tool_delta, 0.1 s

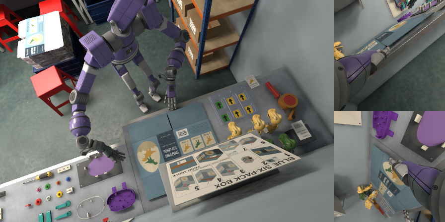R -368 1115 162, 99 -14 10, 17 90 -41, 29, tips 56 104 75, 27 143 97, 4 153 102, -18 145 97. L -79 1319 569, -7 98 -20, -9 19 98, 29, tips 56 -104 74, 27 -143 97, 5 -153 103, -17 -145 97. Base. Camera 2097, -7 94 34, 100 8 0

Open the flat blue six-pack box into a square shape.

R500500500500500500501t500500501r500499501 L498484500500500500501t501500500i500500500m500499499r500500500
